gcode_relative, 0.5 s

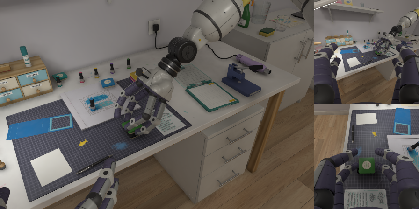R 773 -97 820, 37 61 -70, 86 -52 0, 58, tips 29 -42 235, 29 42 234, -29 43 234, -29 -43 235. L 686 321 1010, 51 -86 -7, -86 -52 2, 202, tips 29 117 235, 29 -117 234, -29 -117 234, -29 117 234. Camera 352 521 1453, 35 -72 -60, -90 -44 0

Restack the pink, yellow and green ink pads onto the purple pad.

T1 G91 G1 X1.8 Y-2.7 Z28.4 A0.0 B0.0 C0.0 S54.3
T1 M100 (thumb) 0.0 -0.4 0.0
T1 M100 (index) 0.0 1.2 0.4
T1 M100 (middle) 0.0 0.1 0.5
T1 M100 (ring) 0.0 -0.4 -0.1
T2 G91 G1 X-0.1 Y0.1 Z0.0
